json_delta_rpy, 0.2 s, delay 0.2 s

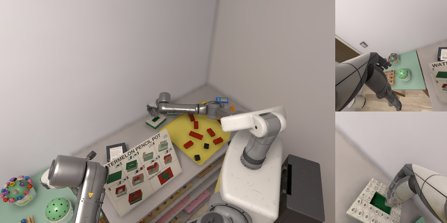R 717 -499 848, 0 0 -100, 97 -25 0, 0, tips 18 38 122, 19 60 124, 7 47 80, -11 43 71. L 606 296 1239, 0 0 -100, -100 0 0, 104, tips 9 10 133, 25 -112 135, 6 -113 135, -11 -113 131. Base. Camera 138 456 1913, 32 -66 -68, -91 -42 -1

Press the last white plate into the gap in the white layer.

{"right": {"position": {"x": -0.3, "y": 0.1, "z": -8.7}, "thumb": {"thumb_x": 0.4, "thumb_y": 2.6, "thumb_z": 0.0}}, "left": {"position": {"x": -0.1, "y": 0.3, "z": 0.0}}}
